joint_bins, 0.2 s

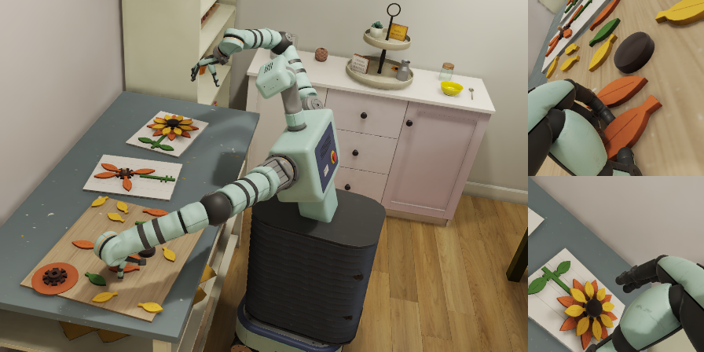R joints 146 68 -83 107 -118 107 -144, 516 -111 299, 0 0 -100, 100 0 0, 81, tips 13 -10 103, 18 89 104, 3 90 105. L joints 59 105 -73 56 -49 98 42, 430 622 7, 1 -1 -100, -47 88 -2, 17, tips 13 -18 90, 14 -59 91, 5 -36 58. Torso joints 103. Base. Camera -250 1630 1173, 23 -80 -56, -94 -34 10

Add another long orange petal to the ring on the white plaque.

128 129 128 129 128 128 128 255 128 128 128 128 128 128 128 128 128 132 131 131 129 120 136 128 5 129 128 128 129 129 128 128 128 127 128 128 128 128
